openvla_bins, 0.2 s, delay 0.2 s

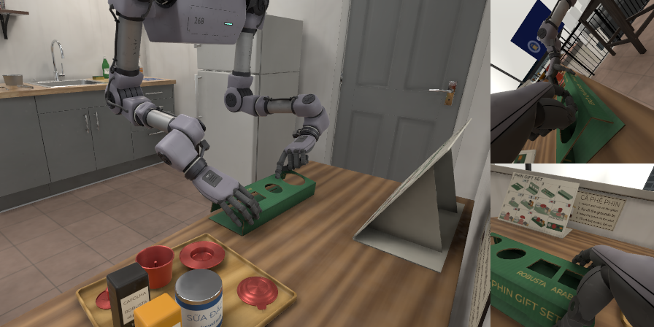R -22 116 837, 33 76 56, 78 12 -61, 96, tips 16 -15 120, 27 111 121, 5 117 120, -17 116 116, -39 100 104. L 154 41 1024, -3 100 -1, 71 3 70, 0, tips 33 -78 95, 26 -110 121, 5 -40 64, -11 -38 59, -27 -36 55. Base. Camera 435, 3 -94 -34

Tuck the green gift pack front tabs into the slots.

128 129 129 128 128 128 255 127 124 127 128 128 128 128 125 130 128 126 129 127 131 125 127 128 129 128 128 128 0 128 128 128 128 128 128 128 128 128 128 128 128 128 128 128 128 128 128
